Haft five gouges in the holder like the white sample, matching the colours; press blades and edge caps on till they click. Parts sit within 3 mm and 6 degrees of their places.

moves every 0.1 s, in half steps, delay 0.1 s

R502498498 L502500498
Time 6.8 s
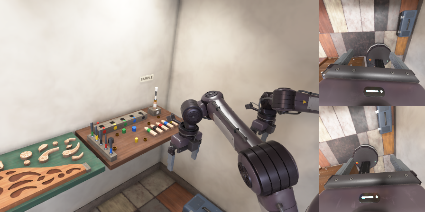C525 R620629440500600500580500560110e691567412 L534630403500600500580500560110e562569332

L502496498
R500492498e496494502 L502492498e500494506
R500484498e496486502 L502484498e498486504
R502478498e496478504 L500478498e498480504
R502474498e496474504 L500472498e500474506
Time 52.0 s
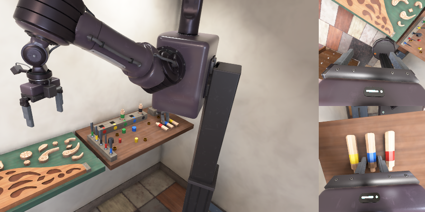C525 R530689576518596481428500430035e554558570 L413594405500600500536500593110e455507346

hold
R500498498502500500500
R500498498502500500478
hold
hold
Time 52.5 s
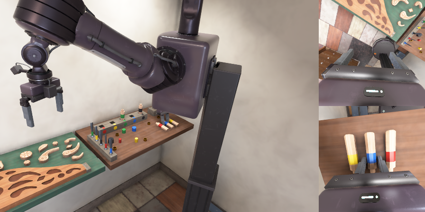C525 R530690576518597482428500430035e553560570 L413594405500600500536500593110e455507346

hold
hold
hold
R502496498
R502484498
R498470500502500502500
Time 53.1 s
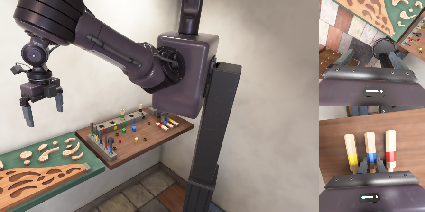C525 R530690576518597482428500430025e553560570 L413594405500600500536500593110e455507346

R488458501507496511500
R478452502512494519500
R466454503518494526500
R458460502520494530500
R454462502519494532500
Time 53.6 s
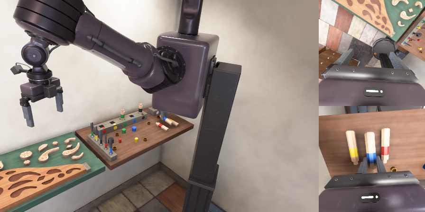C525 R525680577506599491431498428025e563550569 L413594405500600500536500593110e455507346

R452462502519492532500
R450464504522492530500
R450466504522494530500
R450468502520494530500
R450470502520492530500
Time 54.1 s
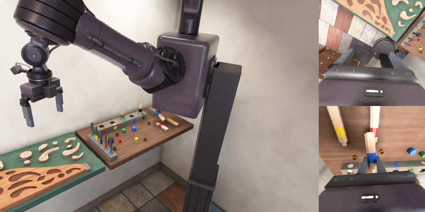C525 R511670578478597510437493422025e572542567 L413594405500600500536500593110e455507347

R448472502521492532500
R448474502521492532500
R448474502522494530500
R448474500522494530500
R448476500521492532500
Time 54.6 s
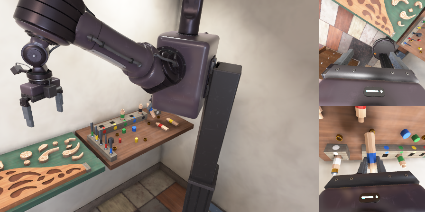C525 R496662579450583525445492417025e573541566 L413594405500600500536500593110e455507347

R446478500521492532500
R448480500519492532500
R448484500519494532500
R448490498522494530500
R446494496522494530500e446566503
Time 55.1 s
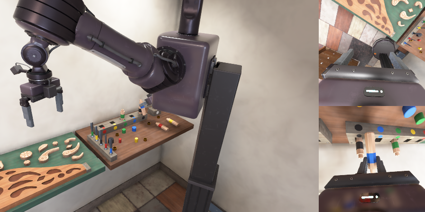C525 R482657580427559535453494412025e567550568 L413594405500600500536500593110e455507347

R448502496521492532500e436572499
R448506496521492532500e439580489
R460510493516496525500
R474508494511498517500
R488502497507498509500
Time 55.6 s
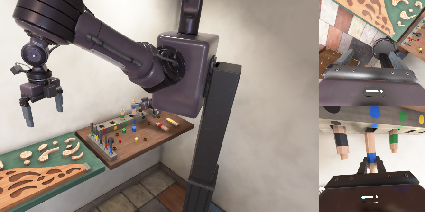C525 R468659579413531538460499408025e552569567 L413594405500600500536500593110e455506346

R498500498
hold
R500498498
hold
hold
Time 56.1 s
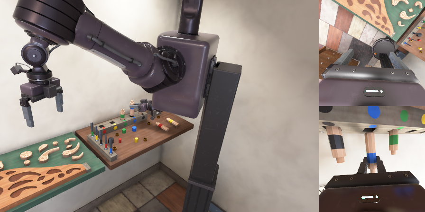C525 R466660578411526538461500408025e550573565 L413594405500600500536500593110e455506346

hold
hold
R502500498
R500506498500500502500
R500516498
R500522498
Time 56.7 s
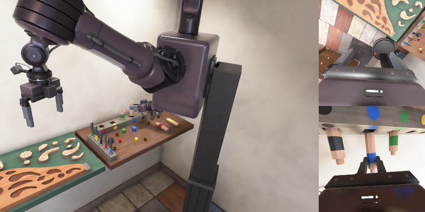C525 R466661578411526538461500408025e550573565 L413594405500600500536500593110e455506346

R502530500
R502542498
R498538500
R500526498
R502512498
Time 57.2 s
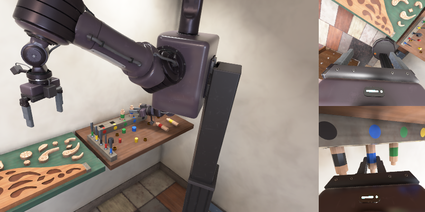C525 R466670578411526538461500408025e547581561 L413594405500600500536500593110e455506347

hold
hold
R500498498
hold
hold
R500498498500500500510
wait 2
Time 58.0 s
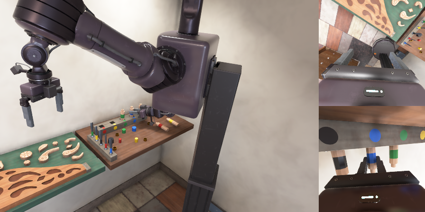C525 R466671578411526538460500408025e546582561 L413594405500600500536500593110e455506346

hold
hold
hold
R510498497
R523494492
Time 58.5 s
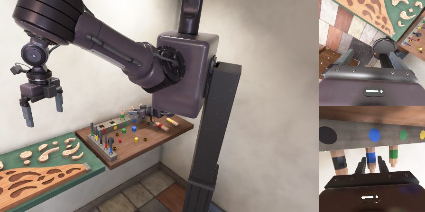C525 R466671578411526538461500408035e546582561 L413594405500600500536500593110e455506346

R537494489496502496500
R547496490489504487500
R553502492486506479500
R554506497482506474500
R556508501480506472507
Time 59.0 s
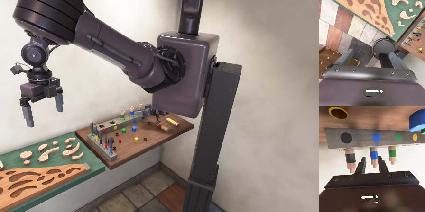C525 R477671576416539538457497410035e552575564 L413594405500600500536500593110e455506346

R558508503480508470500
R558508505480508470500
R556508507480506472500
R556508507480506472500
R554506506480506472500
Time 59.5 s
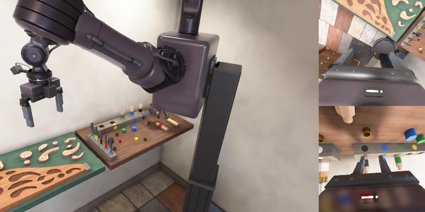C525 R492673578433567533450493414042e562558568 L413594405500600500536500593110e455506347

R556508507480508472500
R555508509480508470500
R556506507480506470500
R556506507480506470500
R556506507480508472500
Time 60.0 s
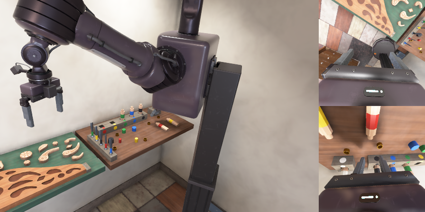C525 R507676580456587523442492419042e569546568 L413594405500600500536500593110e455506347

R557506509480508472500
R557506509480508470500
R555504509480508470500
R556504507480506470500
R556504507480506470500
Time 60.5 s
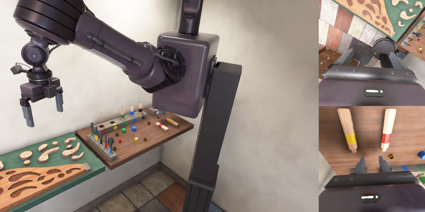C525 R522677583483598507434494425042e571543567 L413594405500600500536500593110e455506347

R558504507480508472500
R558504505480508472500
R550502504482506474500
R538500503488504479500
R524498502493502487500
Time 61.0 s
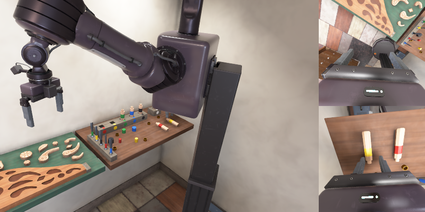C525 R537679585508599490429499430042e567547569 L413594405500600500536500593110e455506346

R510498499497502494500
hold
hold
hold
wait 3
R502512498
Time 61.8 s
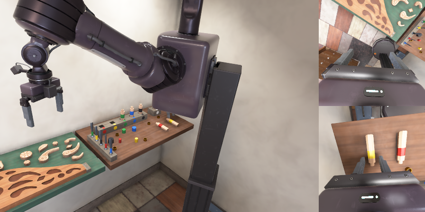C525 R539679585512598487428500431042e565548569 L413594405500600500536500593110e455506346

R502526500500498500500
R502536500
R504538498
R504534498e476520502
R502528498
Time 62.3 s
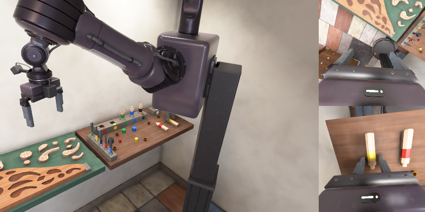C525 R539686586512598487428500430042e561553569 L413594405500600500536500593110e455506346

R498514498
hold
R502498498
R502498498500500502471
hold
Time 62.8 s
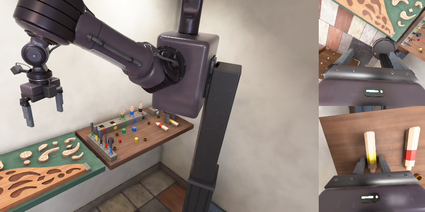C525 R539690586512598487428500430042e558556570 L413594405500600500536500593110e455506346

hold
hold
hold
hold
R500496498
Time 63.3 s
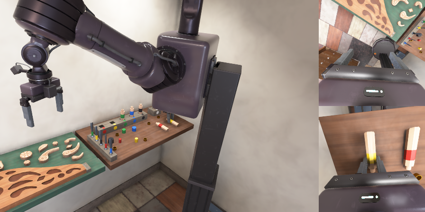C525 R539690586512598487428499430025e559556570 L413594405500600500536500593110e455506346

R500484498
R498470498502500500500
R485462493505498506500
R463460485511496515500
R446460477514494521500
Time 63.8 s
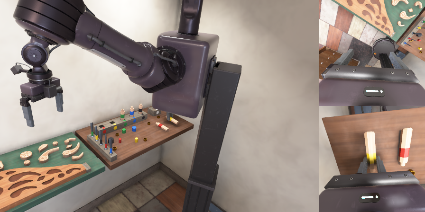C525 R536684585508599490429499429025e562552569 L413594405500600500536500593110e455506346

R434460472518494526500
R426460470520494530500
R424460470520494530500
R426460470520494528500
R426462470520492528500
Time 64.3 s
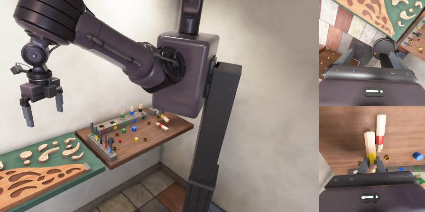C525 R517673578483598508434495425025e571543567 L413594405500600500536500593110e455506347

R424466470520492530500
R424472470520494530500
R426476468520494530500
R426476468520492530500
R424478468520492530500
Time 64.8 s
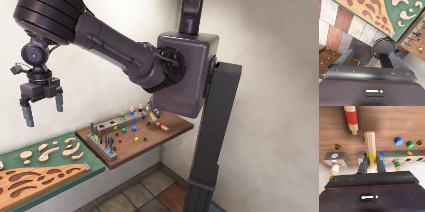C525 R496665570457587523441492420025e571543567 L413594405500600500536500593110e455506347

R424478470520494530500
R426480468520494530500
R424478468520492530500
R422478467520492530500e446558503
R422478467520494530500
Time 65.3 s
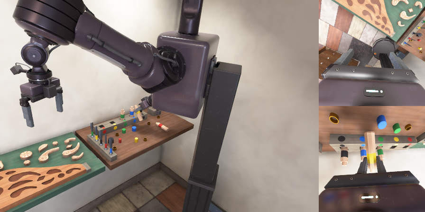C525 R475660561434567533449492414025e563553569 L413594405500600500536500593110e455506347

R420478469520494530500
R424484470520494528500
R422490473520494530500
R420496477520494530500
R421504481520494530500
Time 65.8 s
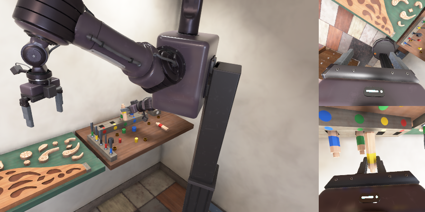C525 R453656553417540539456496410025e546572566 L413594405500600500536500593110e455506346

R427510484518494528500
R445512487514496519500e447552459
R465508491509498513500
R484504497503498506500
hold
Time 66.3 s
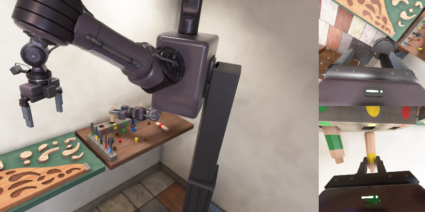C525 R437659550410518539460500408025e532588556 L413594405500600500536500593110e455507346

R504498500
hold
hold
hold
hold
R502502500502500502500
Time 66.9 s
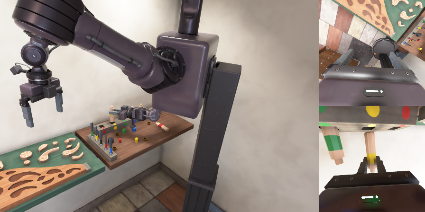C525 R437659550410518539461500408025e532588555 L413594405500600500536500593110e455507346

R502508500
R502516500
R502522500
R502530500
R504544498
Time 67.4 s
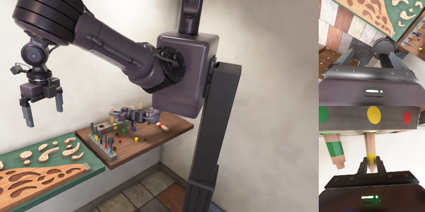C525 R437662551409515539460500408025e531591553 L413594405500600500536500593110e455507346

R500538502
R500526500
R502514498
hold
hold
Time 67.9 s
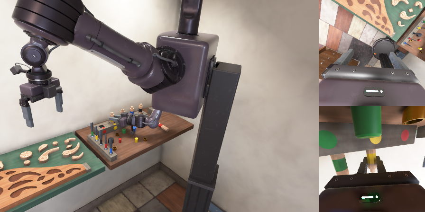C525 R437671551409517539461500408025e530596548 L413594405500600500536500593110e455507346

hold
R502498500500500500517
hold
hold
hold
hold
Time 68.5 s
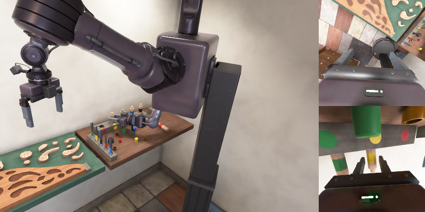C525 R437671550409517539461500408042e530596548 L413594405500600500536500593110e455507346

hold
R504498498
R515496493
R529496488498500498500
R543500488493502489500
